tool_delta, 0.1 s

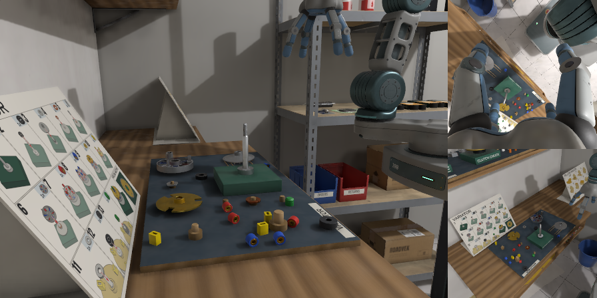R 258 -42 934, 0 100 0, 24 0 -97, 160, tips 0 -93 158, 93 0 158, 0 93 158, -93 0 158. Base. Camera 1154, -1 24 97, 100 2 0

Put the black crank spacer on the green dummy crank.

R499500500500500500500 B554500499
